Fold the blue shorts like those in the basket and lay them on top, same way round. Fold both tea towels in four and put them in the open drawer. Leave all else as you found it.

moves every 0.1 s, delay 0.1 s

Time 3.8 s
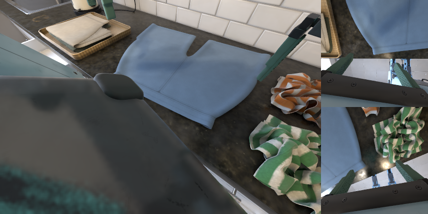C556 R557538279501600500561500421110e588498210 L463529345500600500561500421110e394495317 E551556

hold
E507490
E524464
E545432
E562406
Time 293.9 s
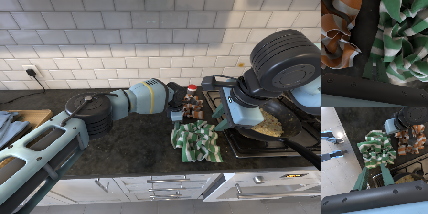C542 R545571310494596526508474596033e622536280 L523625351514599499498499400010e456556305 E500542

L499506498
L499507499501500500497
L499507498
L499507499
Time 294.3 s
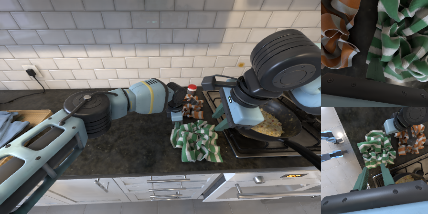C542 R545571310494596526508474596033e622536280 L523625350515599499498500400000e455555305 E500542

L499508498
hold
hold
hold
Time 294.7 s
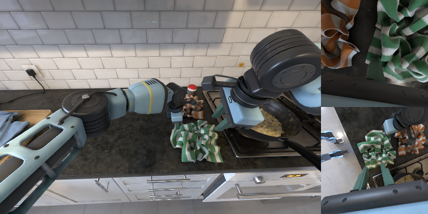C542 R545571310494596526508475596033e622536280 L523625350515599500498500400000e455555305 E500542

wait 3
L499503498499500501508
L499499498499500501512
L500499500500499503500
L501499501500499505508
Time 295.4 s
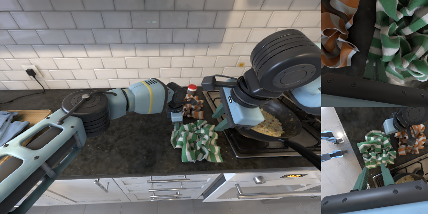C542 R545571310494596526508475596033e622536280 L523624349513599499499499400012e456555304 E500542

L503500502500500506500
L503501503500500506506
L503501502500500507500
L501501502500500506500
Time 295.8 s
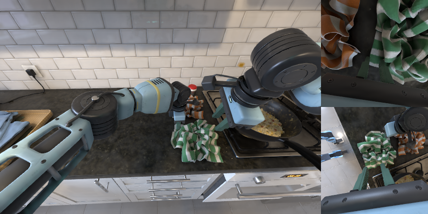C542 R545571310494596526508474596033e622536280 L524624350504600499499499400026e465555302 E500542

L500502501500500504500
L500503500
L500504499
L500506500
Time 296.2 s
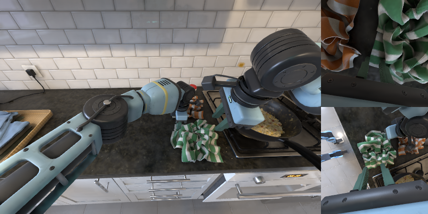C542 R545571310494596526508474596033e622536280 L524625350499600499499499400026e468556300 E500542

L500508500
L500510500
L500511500
hold
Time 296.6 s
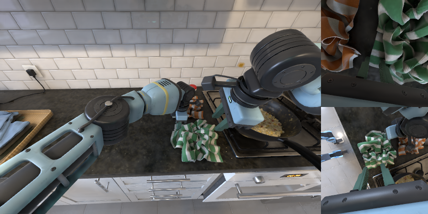C542 R545571310494596526508474596033e622536280 L524625351499600499499499400026e469556300 E500542

hold
hold
L500512500500500499500
hold
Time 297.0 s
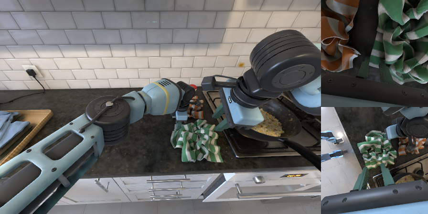C542 R545571310494596526508475596033e622536280 L524625351500600498499498400026e469556300 E500542

L500512500500500500500
L501512500500501500495
hold
L500512501501500500500
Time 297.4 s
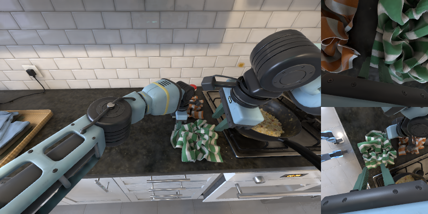C542 R545571310494596526508474596033e622536280 L524625351500600497498497400021e470557300 E500542

hold
L500512501501500500497
hold
L500512502501500500496
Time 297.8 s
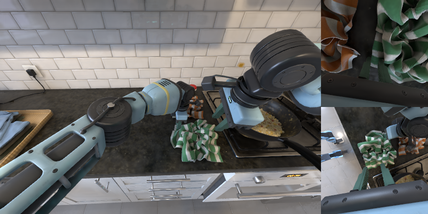C542 R545571310494596526508474596033e622536280 L524625351500600497499497400019e470557300 E500542

hold
L500512502501500499496
hold
L500512502501500500496
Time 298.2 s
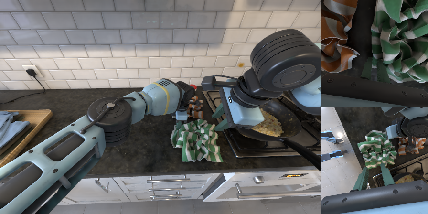C542 R545571310494596526508474596033e622536280 L525625351500600496499496400014e470557300 E500542

hold
L500512503501500500497
hold
L500512503502500499497
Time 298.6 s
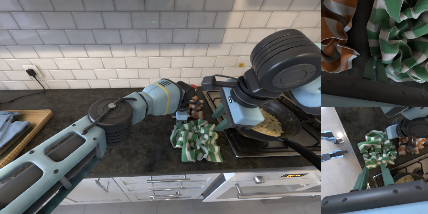C542 R545571310494596526508474596033e622536280 L525625351500600496499496400008e471557300 E500542

hold
L499513503501500500504
hold
L499513502501500500495
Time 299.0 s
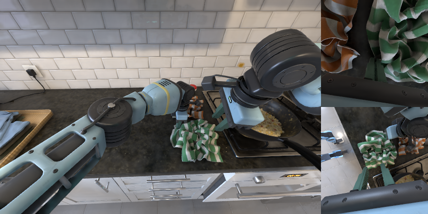C542 R545571310494596526508474596033e622536280 L525625351500600496499496400003e471557300 E500542

hold
hold
hold
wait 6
L498504503502500498500
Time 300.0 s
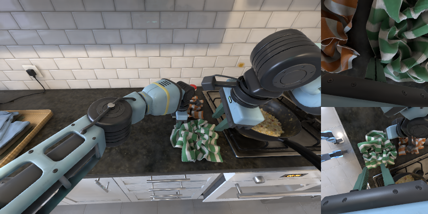C542 R545571310494596526508474596033e622536280 L525625351500600497499497400002e470557300 E500542

L496495504503500497500
L492488505503500496500
L490485503502500496500e475485508
L486487502501500495500
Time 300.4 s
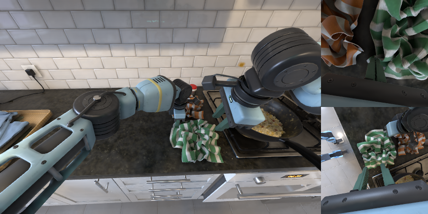C542 R545570310494596526508474596033e622536279 L522620352505600501498501400002e460552303 E500542

L481491502500500495500
L474494503499500495500
L469494503499500495500
L464495503499500494500
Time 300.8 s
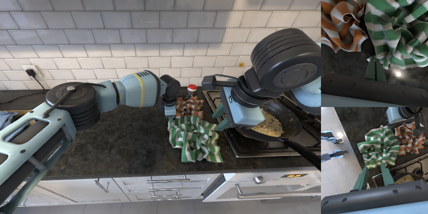C542 R545571310494596526508474596033e622536280 L511617353512599501498501400002e444549307 E500542

L461496502499500494500e454496500
L460498502499500495500
L462498502500500495500
L462501502500499496500
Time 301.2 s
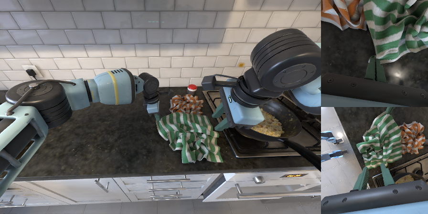C542 R545571310494596526508474596033e622536280 L494615354521598501498501400002e424549306 E500542

L463501502500500496500
L463501502499500496500
L462501501499500497500e468501490
L461501501500500497500e469499489
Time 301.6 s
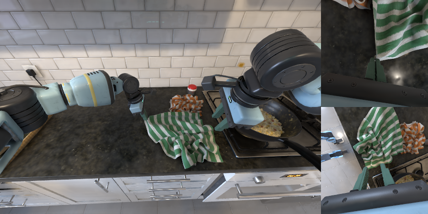C542 R545571310494596526508474596033e622536280 L478615355526597501499501400002e409550302 E500542

L461501501500500496500e470502487
L460500502500500496500e471503486
L460502501499500497500e473504485
L459503501499500497500e475505485
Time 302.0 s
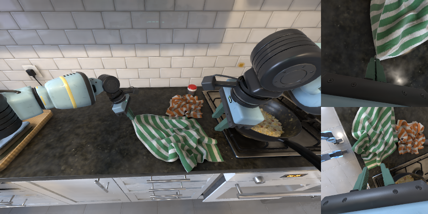C542 R545571310494596526508475596033e622536280 L460615356531595500499501400002e396551296 E500542

L458500501500500496500e475503484
L457501500500499496500
L457502500500499497500
L457502501500500497500
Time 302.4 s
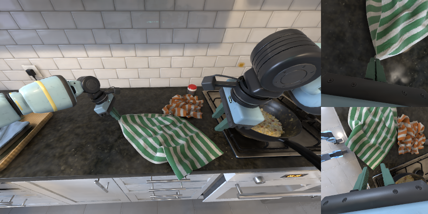C542 R545571310494596526508474596033e622536280 L442615356537593501499501400002e385553289 E500542

L456502501500500496500
L455503500500500496500e485503486
L457503499500500497500e488501488
L473502500
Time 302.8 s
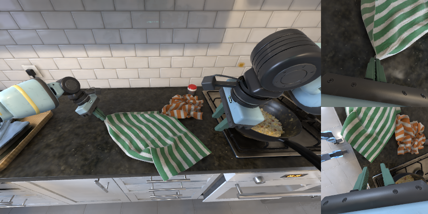C542 R545571310494596526508474596033e622536280 L423616357542591501499501400002e379554283 E500542

hold
hold
L501500500
hold
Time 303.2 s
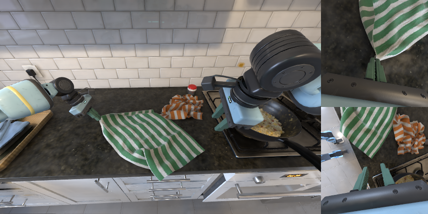C542 R545571310494596526508475596033e621536280 L420617357542591501499501400002e378555283 E500542

hold
hold
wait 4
L501500500
L502500500 B500502500
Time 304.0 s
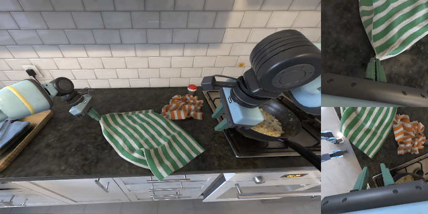C542 R545571310494596526508474596033e622536280 L420617357542591501499501400002e378555283 E500542

L504500500 B501503500
L504500499500500499500 B501504500
L505501499 B501506500
L507501499 B501507500
